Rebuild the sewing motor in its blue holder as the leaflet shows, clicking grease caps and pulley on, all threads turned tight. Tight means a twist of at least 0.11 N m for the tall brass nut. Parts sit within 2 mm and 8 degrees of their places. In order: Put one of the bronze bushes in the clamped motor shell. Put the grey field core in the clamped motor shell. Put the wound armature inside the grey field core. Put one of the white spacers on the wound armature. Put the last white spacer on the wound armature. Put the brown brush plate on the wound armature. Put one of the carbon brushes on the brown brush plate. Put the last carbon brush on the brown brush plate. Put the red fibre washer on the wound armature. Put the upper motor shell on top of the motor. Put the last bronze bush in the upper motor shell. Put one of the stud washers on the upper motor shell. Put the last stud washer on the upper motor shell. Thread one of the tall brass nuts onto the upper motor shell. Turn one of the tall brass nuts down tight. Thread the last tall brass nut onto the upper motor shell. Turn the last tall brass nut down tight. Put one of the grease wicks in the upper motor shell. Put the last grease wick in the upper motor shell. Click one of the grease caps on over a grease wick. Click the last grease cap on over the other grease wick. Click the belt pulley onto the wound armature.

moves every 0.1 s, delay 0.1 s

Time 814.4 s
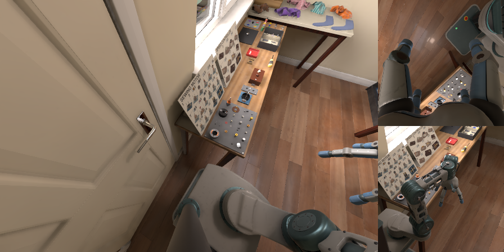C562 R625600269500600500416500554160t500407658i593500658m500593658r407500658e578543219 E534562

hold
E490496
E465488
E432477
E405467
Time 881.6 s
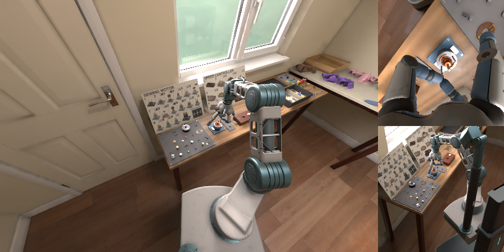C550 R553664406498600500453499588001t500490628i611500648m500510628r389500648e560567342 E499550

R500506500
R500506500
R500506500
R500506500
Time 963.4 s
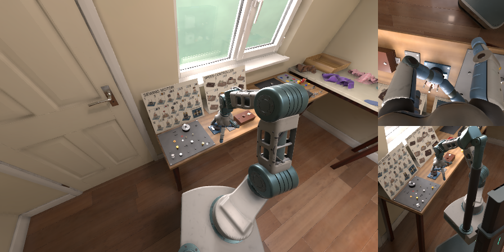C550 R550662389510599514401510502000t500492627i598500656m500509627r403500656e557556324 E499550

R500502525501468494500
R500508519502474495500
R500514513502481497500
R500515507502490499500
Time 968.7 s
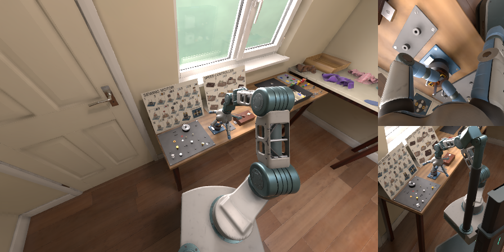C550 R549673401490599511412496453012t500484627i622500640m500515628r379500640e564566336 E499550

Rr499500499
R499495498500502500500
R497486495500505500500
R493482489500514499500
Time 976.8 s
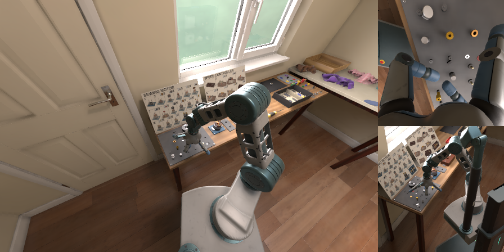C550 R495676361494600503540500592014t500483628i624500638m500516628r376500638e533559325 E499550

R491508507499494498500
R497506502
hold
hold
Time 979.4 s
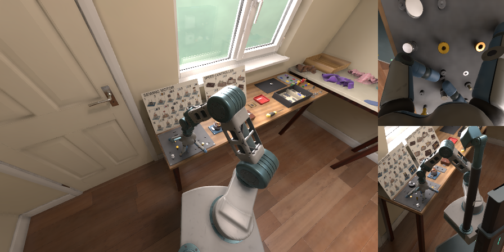C550 R492687364497600501533500594014t500483628i629500633m500516628r371500634e525566332 E499550

Rt500505500i496500504m500495500r504500504
Rt500505500m500495500
Rt500505500m500495500
Rt500503500m500497500
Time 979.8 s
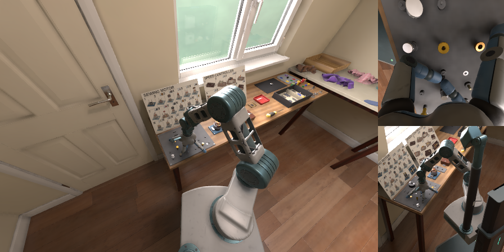C550 R492687364497600501533500594002t500490628i625500637m500511628r375500638e525566332 E499550

Rt500501498i498500502m500498497r502500502
Ri496500504m500496495r504500504
Ri494500505m500497496r506500505
Rt500502499i493500506m500496498r506500505
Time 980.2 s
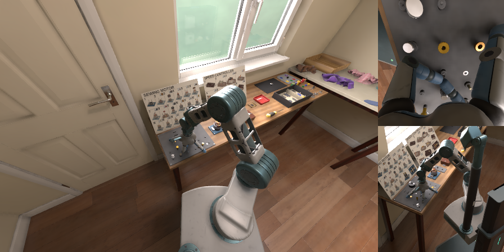C550 R492687364497600501533500594000t500491627i624500638m500509627r377500639e525565332 E499550

Rt500503498m500496498r507500506
Ri493500506m500496497
Rt500504497m500495496r507500505
R501501500r507500506
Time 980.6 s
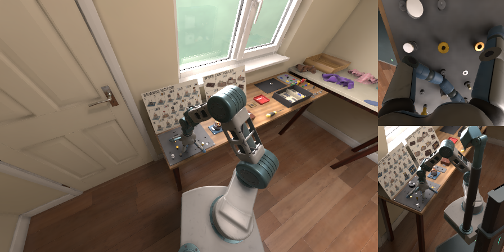C550 R492687364497600501533500594000t500491627i622500640m500508628r379500641e525565332 E499550

R500494500
R500487500i493500506r507500505
R500486500i493500505r507500505
R500488500i493500505r507500505
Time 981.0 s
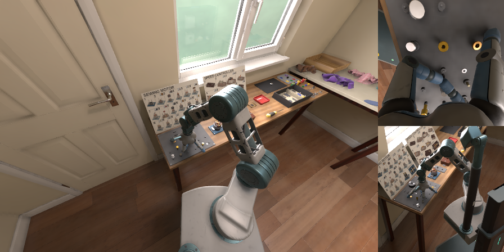C550 R492684364497600501533500594000t500492627i616500645m500509628r384500645e527564331 E499550

R500493500i494500504r507500505
Ri493500505r507500505
hold
hold
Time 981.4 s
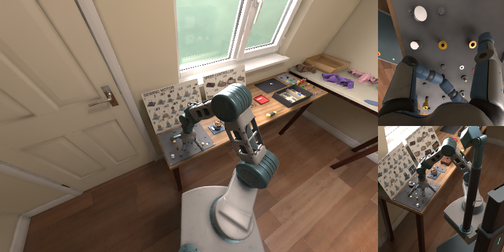C550 R492681364497600501533500594000t500492627i609500650m500509628r392500651e528562329 E499550

Ri502500499r499500499
hold
hold
R500488500i502500499r502500501
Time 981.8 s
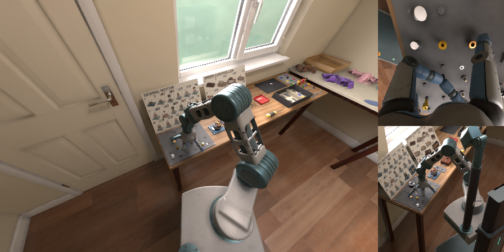C550 R492681364497600501533500594000t500492627i608500651m500509628r394500652e528562329 E499550

R502476501500498500500r504500502
R509469507500489500500
R518470514499478500500r504500502
R525477521498469500500r504500502
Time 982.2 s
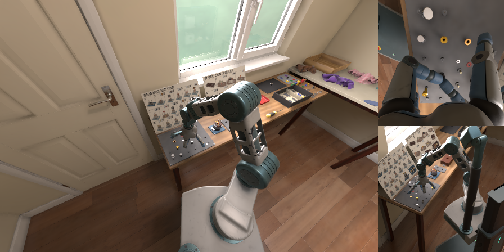C550 R494671366497600501522500597000t500492627i609500650m500509628r397500653e532559327 E499550

R528486524497464500500
R530493525497462499500r503500501
R530496526497461498500
R531498526498460498500r502500501
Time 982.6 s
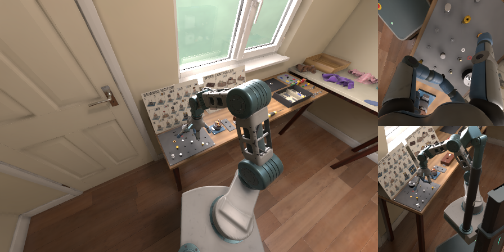C550 R506665376499600496470504595000t500492627i609500650m500509628r401500655e539558329 E499550

R530499526498460498500e508511512
R530500525499461498500
R530500525499461497500
R530500525500460497500
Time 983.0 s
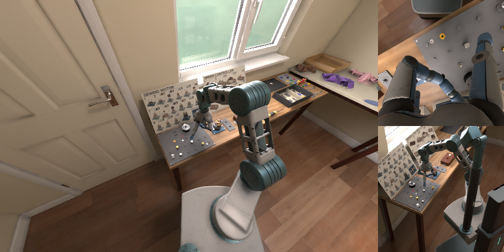C550 R519664387504600494422507563000t500492627i609500650m500509628r402500656e543562335 E499550

R530501525500460497500
R530500524500461497500
R529500525501461496500
R528501523502463497500
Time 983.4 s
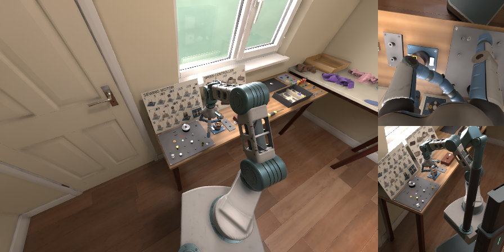C550 R534664399512599498401512502000t500492627i609500650m500509628r402500656e545566340 E499550

R526501521502467497500
R522503517502472497500
R516505514501478498500
R510507509501485499500
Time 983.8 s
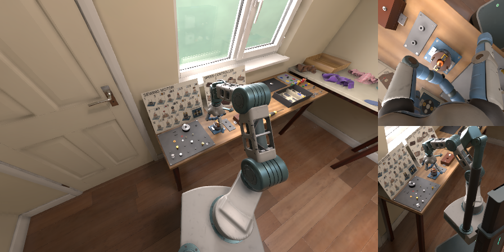C550 R543665406514599504408515464000t500492627i609500650m500509628r402500656e548567341 E499550

R506508505501492499500
R503506502501497499500
R501502501501499500500
hold
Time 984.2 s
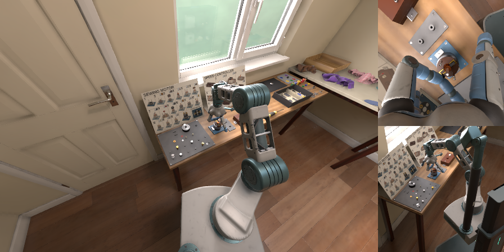C550 R545668408514599507412516454000t500492627i609500650m500509628r402500656e549569343 E499550

hold
hold
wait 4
R500501500
R501503500499500501500
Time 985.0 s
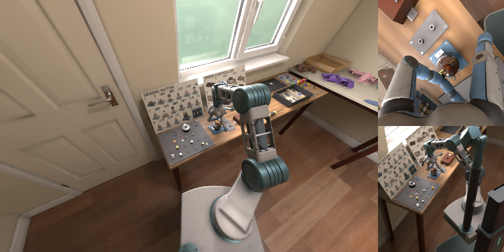C550 R545668409514599507412516454000t500492627i609500650m500509628r402500656e549568343 E499550

R501505500498500502500
R501505500498500502500
R500505500499500502500
R499505499
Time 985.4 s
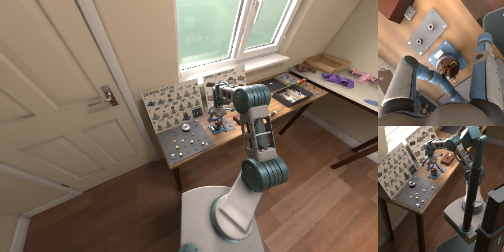C550 R546670409512599505412513454000t500492627i609500650m500509628r402500656e550569344 E499550

R500505499
R501504498
R501503498
R501502499
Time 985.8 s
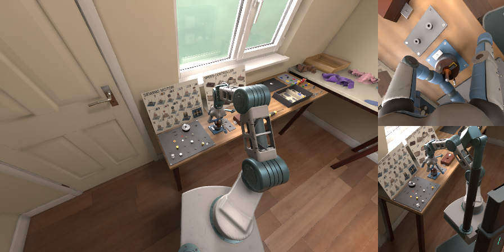C550 R546672408511599505412512454000t500492627i609500650m500509628r402500656e550570344 E499550

R500502500
R499501499
R499500499500500501500
R499500500498500504500
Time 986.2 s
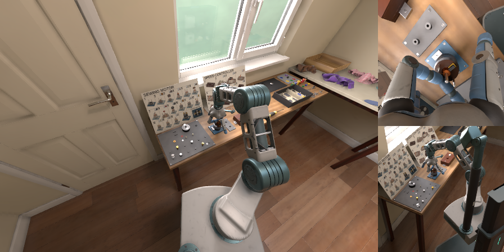C550 R545672408511599505412512454000t500492627i609500650m500509628r402500656e550570344 E499550

R500501500496500507500
R501501500495500509500e516507504
R501501500495500510500
R501501500496500509500
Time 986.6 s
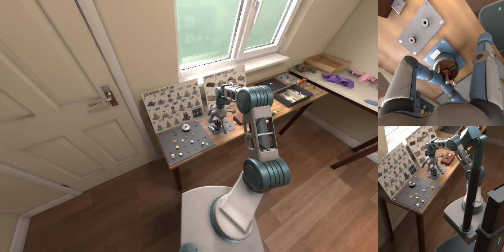C550 R545673407501600499411500454000t500492627i609500650m500509628r402500656e554572346 E499550

R501501501497500507500
R501500500
hold
R500500500500500501500
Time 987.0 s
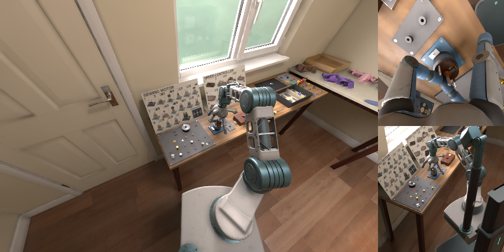C550 R545673407493600496412492454000t500492627i609500650m500509628r402500656e559574348 E499550

hold
hold
hold
hold
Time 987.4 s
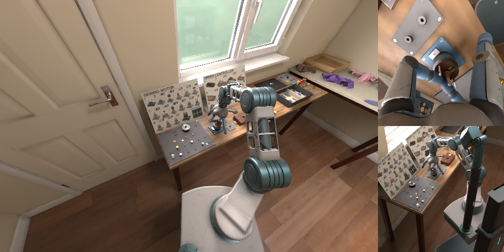C550 R545673408492600496412491454000t500492627i609500650m500509628r402500656e559574348 E499550

hold
Rt500502498m500496496
Rt500501500m500499499
Rt500498500m500502500
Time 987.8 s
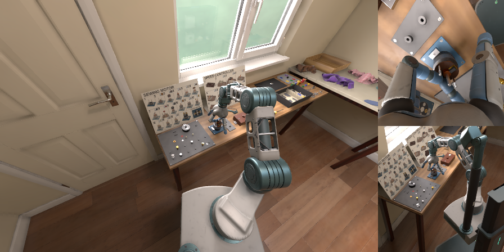C550 R545673408492600496412491454000t500492627i609500650m500509628r402500656e559574348 E499550

Rt500496500m500504500
Rt500493500i506500495m500507500r489500494
Ri510500492r484500490
Ri510500492m500503499r483500490
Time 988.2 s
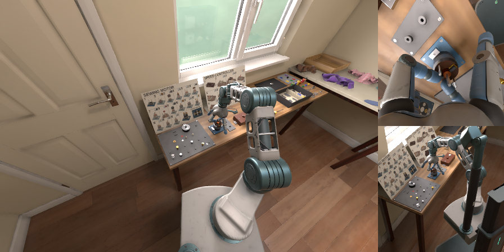C550 R545673408492600496412491454008t500486627i612500648m500514628r397500653e559574348 E499550

Ri509500492r484500489
Ri506500494r489500491
Ri504500496r493500494
hold
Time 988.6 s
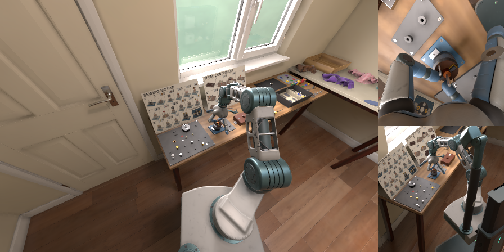C550 R545673408492600496412491454012t500485628i622500640m500515627r379500641e559574348 E499550

Rr498500498
Ri501500499
R499496500
R496486499500503499500
R489478496500508499500
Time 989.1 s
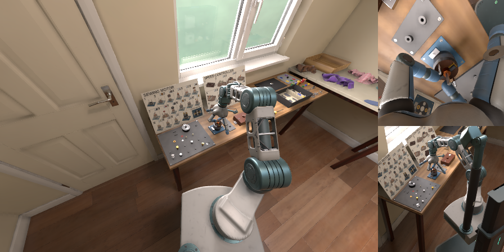C550 R545672407492600496411491454012t500485628i624500638m500515627r377500639e559574347 E499550

R475478490500517499500
R463483486500526499500
R455489483500531498500
R453494483500533498500
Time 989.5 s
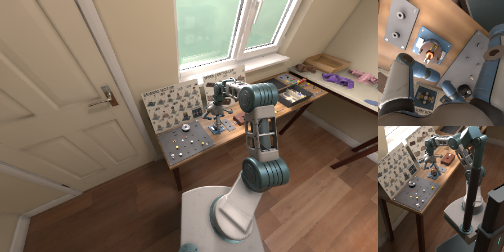C550 R533664403493600499402493482012t500485628i624500638m500515627r376500639e554567342 E499550

R453498483500533498500
R453500483499533498500
R453502482499533499500
R453504482499534499500e474500496
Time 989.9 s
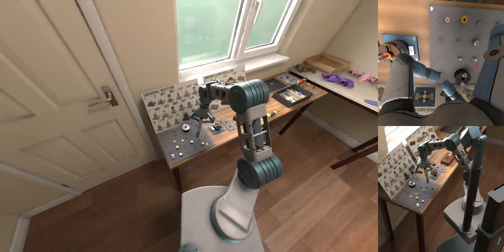C550 R513663396496600501405496531012t500485628i624500638m500515627r376500639e543562338 E499550

R453507482499533498500e471503498
R454509484499532498500e470504500
R457513485499530499500
R464517487499527500500
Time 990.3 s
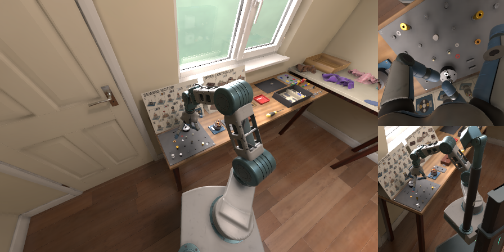C550 R494666388499600501430499572012t500485628i624500638m500515627r376500639e531563337 E499550

R473521490499520500500
R481522493499513500500
R490519496500507500500
R496514498500503500500
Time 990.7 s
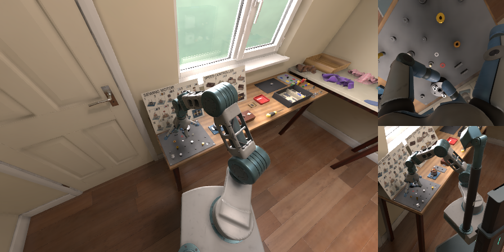C550 R483676384500600500453500588012t500485628i624500638m500515627r376500639e520568340 E499550

R499507499
hold
hold
hold
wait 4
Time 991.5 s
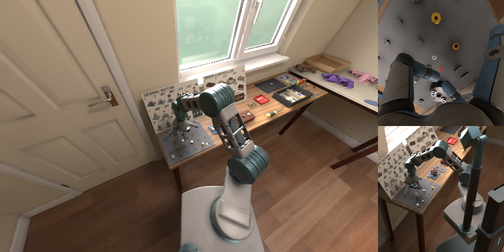C550 R482678384500600500453500588012t500485628i624500638m500515627r376500639e519568340 E499550

hold
Rt500496500m500504500
hold
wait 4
Ri502500498r496500495
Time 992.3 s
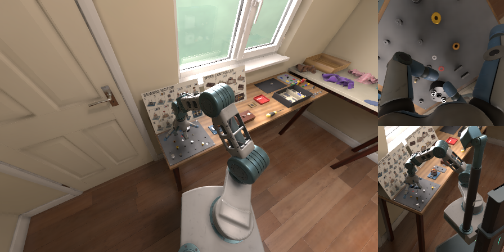C550 R482678384500600500453500588019t500481628i624500638m500519627r376500639e519568340 E499550

hold
Rr497500497
Ri501500499r499500500
hold
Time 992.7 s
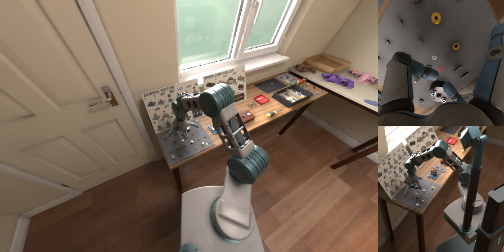C550 R482678384500600500453500588019t500481628i625500636m500519627r373500635e519568340 E499550

Rr501500501
Rr499500499
hold
Rr499500499
Rr499500499
hold
hold
Rr499500499
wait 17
R500512501
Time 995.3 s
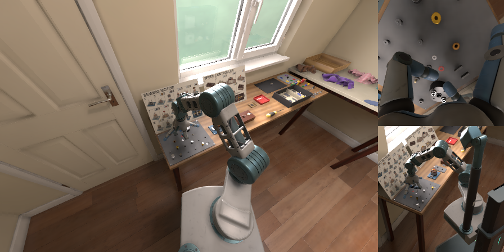C550 R482678384500600500453500588019t500481628i625500636m500519627r371500633e519568340 E499550

R501523501
R500526501
R500521500
R500516500
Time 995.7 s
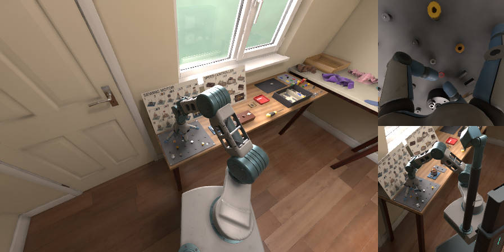C550 R482687384500600500453500588019t500481628i626500636m500519627r371500633e516573344 E499550

R501512499
R500511499
Ri498500502
R501509499500501498500i496500503
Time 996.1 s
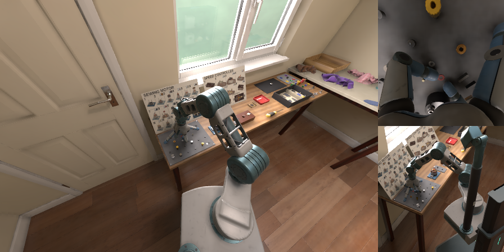C550 R482688385498600500453499588019t500481628i628500634m500519627r367500629e516574345 E499550

hold
hold
R501511499i495500504
hold
R501512499
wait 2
R501513499
hold
R501514499i498500502
Ri497500502
Ri495500504
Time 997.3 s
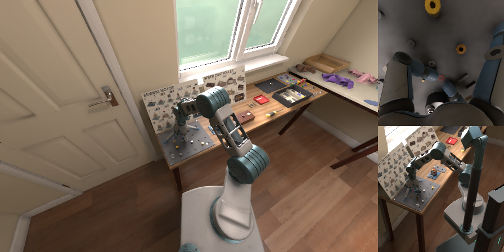C550 R482688385498600500453499588019t500481627i628500633m500519627r367500629e516574345 E499550

Ri495500504
Rt500505500i496500504m500495500r509500509
hold
Rt500505500m500495500
Rt500505500m500495500r508500508
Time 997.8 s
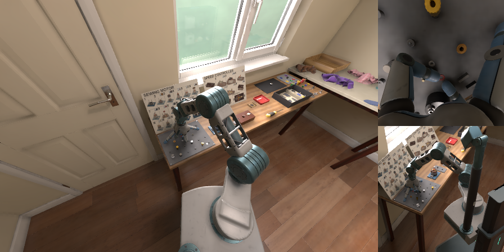C550 R482688385499600501453499588011t500485627i630500632m500515627r368500630e516574345 E499550

Rt500505500m500495500
Rt500505500m500495500
R500513498t500501499m500498499
Rt500501498i492500508m500497497r508500508
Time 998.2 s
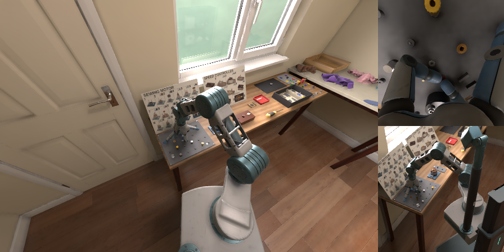C550 R482688385499600501453499588004t500489628i630500631m500512628r369500631e516574345 E499550

R500512498
R500505498
R500498498i492500508
R500490498
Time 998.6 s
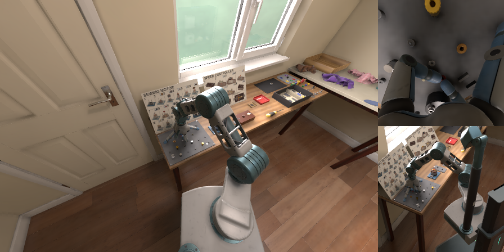C550 R482687384500600500453500588004t500489627i629500633m500512627r370500632e516573344 E499550

R500485499i493500507r508500508
R500486500i494500506r506500506
R500490500i493500506r507500506
R500495500i493500506r507500506
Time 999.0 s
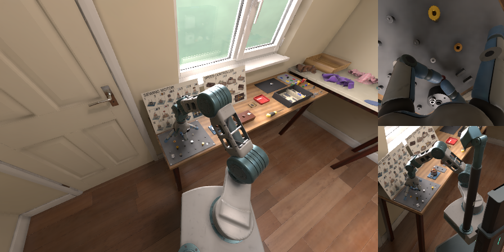C550 R482683384500600500454500589004t500489627i621500640m500512627r378500640e517571342 E499550

Ri494500505r507500505
Ri495500504r506500505
Ri498500502r505500504
hold
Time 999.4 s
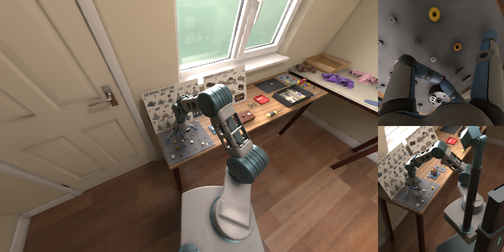C550 R482682384500600500454500589004t500489627i614500646m500512627r386500647e518570342 E499550

Ri501500499r499500499
Rr496500497
Rr497500498
R501498500r500500499
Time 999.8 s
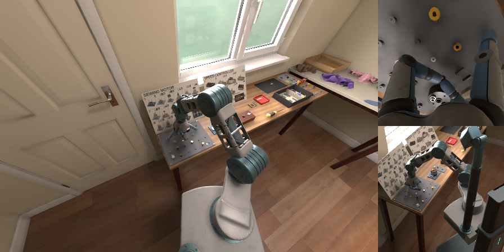C550 R482682384500600500454500589004t500489627i615500646m500512627r386500646e518570342 E499550

R503488501r500500499
R507476502r501500501
R519467505r505500503
R533464509
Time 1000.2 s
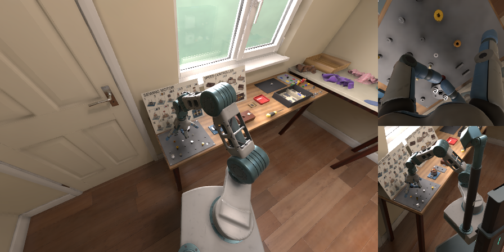C550 R485675385500600500454500589004t500489627i615500646m500512627r386500646e520567340 E499550

R546468513r503500502
R553475516r501500501e536492494
R557483517500500499500
R559488517
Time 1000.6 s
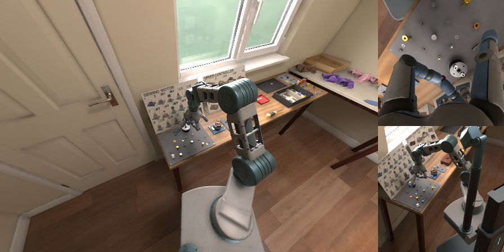C550 R504662391500600500454500589004t500489627i615500646m500512627r390500649e534561337 E499550

R559492517
R559495518
R556497517
R551499515
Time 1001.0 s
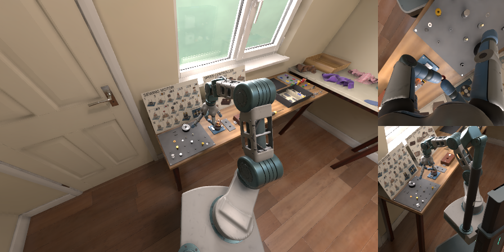C550 R529659398500600500454500589004t500489627i615500646m500512627r391500650e546560337 E499550

R542502512
R534505510
R522508507501500499500
R512510504
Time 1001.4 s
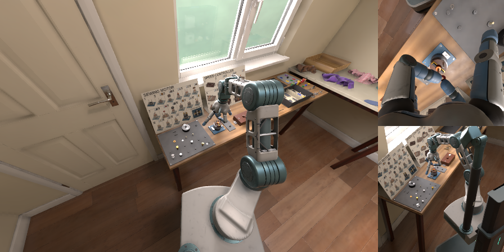C550 R546660403500600500454500589004t500489627i615500646m500512627r391500650e555562339 E499550

R504506501
hold
hold
hold
